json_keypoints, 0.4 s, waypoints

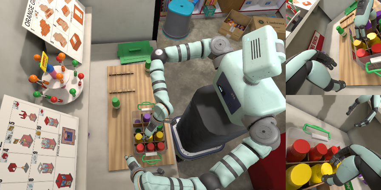R 510 65 135, 2 -2 -100, 83 56 1, 34, tips 12 15 105, 18 61 105, 4 63 105. L 624 198 214, 0 0 -100, -41 91 0, 40, tips 12 -13 105, 18 -65 106, 4 -66 105. Base. Camera 617 286 1109, -12 -42 -90, -97 25 1
{"right": {"points": [507.4, 67.3, 255.0, 487.6, 49.4, 134.9, 532.6, 79.7, 135.2], "thumb": [12.5, 15.3, 104.6], "index": [17.7, 61.4, 105.5], "middle": [3.6, 62.9, 105.4]}, "left": {"points": [624.0, 198.8, 334.1, 611.8, 225.8, 214.0, 636.2, 171.2, 214.2], "thumb": [12.4, -13.0, 104.7], "index": [17.8, -65.2, 105.6], "middle": [3.5, -65.8, 105.4]}, "base": [0.0, 0.0, 0.000]}

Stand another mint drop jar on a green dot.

{"right": {"points": [542.8, 1.9, 285.6, 516.5, -17.3, 165.3, 573.6, 18.1, 165.9], "thumb": [12.5, 9.8, 104.6], "index": [17.7, 68.5, 105.5], "middle": [3.6, 68.5, 105.4]}, "left": {"points": [623.6, 198.5, 334.3, 611.3, 225.8, 214.3, 635.9, 170.9, 214.4], "thumb": [12.6, -12.3, 104.7], "index": [17.9, -64.8, 105.6], "middle": [3.6, -66.1, 105.3]}}
